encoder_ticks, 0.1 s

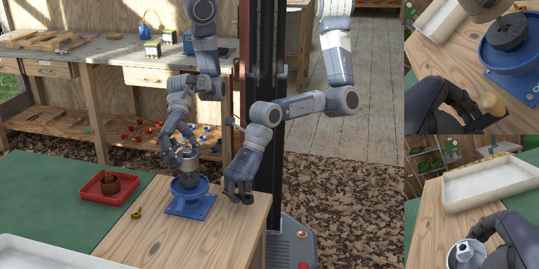R joints 68 -4 -61 111 11 -53 46, 522 -180 162, 48 57 -66, 76 -64 0, 51, tips 14 11 124, 23 76 125, 6 78 125, -10 43 56, -22 42 51. L joints 6 31 -53 76 13 -60 18, 521 -45 45, 0 0 -100, -87 49 0, 11, tips 15 -32 124, 23 -58 126, 6 -58 125, -10 -43 56, -22 -42 51. Torso joints 699. Base. Camera 1428 67 723, -86 -19 -47, -19 98 -5
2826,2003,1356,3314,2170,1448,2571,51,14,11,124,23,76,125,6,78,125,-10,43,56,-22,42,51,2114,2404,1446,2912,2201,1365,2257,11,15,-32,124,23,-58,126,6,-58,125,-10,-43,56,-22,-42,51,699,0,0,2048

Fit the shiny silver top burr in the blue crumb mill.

2859,1955,1360,3279,2191,1491,2494,36,17,34,121,23,65,123,6,66,122,-10,44,56,-21,42,51,2115,2403,1446,2912,2201,1366,2257,0,18,-51,118,22,-46,122,6,-51,121,-11,-42,56,-21,-41,52,700,0,0,2048
